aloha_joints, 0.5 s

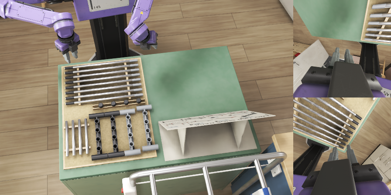R joints 138 61 61 128 -35 -108 62, 392 -221 196, 7 -6 -100, 55 -83 9, 30. L joints 156 -1 29 99 8 -101 49, 422 145 213, -23 39 -89, -36 -88 -29, 20. Torso joints 674. Base. Camera 1274 -91 1357, -46 12 -88, 23 97 1
[2.721, -0.019, 0.506, 1.729, 0.132, -1.766, 0.859, 0.21, 2.410, 1.063, 1.060, 2.232, -0.609, -1.891, 1.080, 0.32, 0.674, 0.000, 0.000, 0.000]

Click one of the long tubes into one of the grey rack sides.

[2.620, -0.159, 0.570, 1.739, 0.188, -2.171, 0.688, 0.21, 2.233, 1.221, 1.130, 2.120, -0.780, -1.706, 0.558, 0.32, 0.674, 0.000, 0.000, 0.000]
